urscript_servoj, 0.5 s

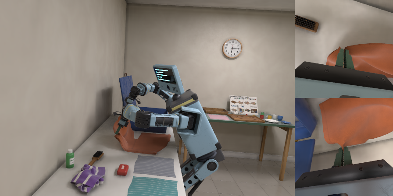R joints 154 39 -111 104 -87 73 -117, 579 -194 234, 42 0 -91, 0 100 0, 4. L joints 126 34 -94 105 71 -81 74, 579 133 125, 41 0 -91, 1 -100 0, 4. Torso joints 361. Base. Camera 273 1685 662, 6 -99 -16, -100 -7 6
servoj([2.6856, 0.6863, -1.9422, 1.8124, -1.5264, 1.2770, -2.0457]) # right
rq_move(245) # right
servoj([2.2049, 0.5923, -1.6326, 1.8312, 1.2469, -1.4124, 1.2850]) # left
rq_move(246) # left
set_torso([0.361])
set_base([0.000, 0.000, 0.0000])

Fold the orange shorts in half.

servoj([2.6922, 0.6909, -1.9408, 1.8239, -1.5266, 1.2801, -2.0390]) # right
rq_move(241) # right
servoj([2.2080, 0.5959, -1.6315, 1.8434, 1.2461, -1.4167, 1.2930]) # left
rq_move(255) # left
set_base([-0.005, 0.000, 0.0000])
